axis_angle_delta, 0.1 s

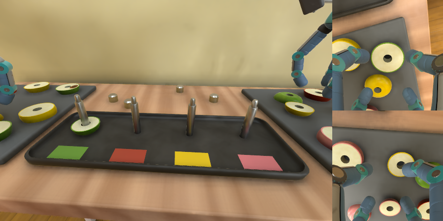R 375 -266 76, -1 0 -100, 72 -70 -1, 51, tips 0 -32 123, 32 0 123, 0 32 123, -32 0 123. L 341 251 71, 0 -1 -100, -91 -43 0, 60, tips 0 36 123, 37 0 123, 0 -37 123, -37 0 123. Base. Head -2 30. Camera 168 -3 153, 86 -3 -50, -3 -100 0

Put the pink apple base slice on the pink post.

right position: 0.2 -4.9 -1.2; rotation: -0.43 -0.01 -0.90 0.7; gripper: 5.1; thumb: 0.0 0.0 0.0; index: 0.0 0.0 0.0; middle: 0.0 0.0 0.0; ring: 0.0 0.0 0.0
left position: -0.2 -0.4 -0.6; rotation: 0.00 0.01 -1.00 4.0; gripper: 6.0; thumb: 0.0 0.0 0.0; index: 0.0 0.0 0.0; middle: 0.0 0.0 0.0; ring: 0.0 0.0 0.0
base: 0.0 0.0 0.0
head: 0.1 -0.1
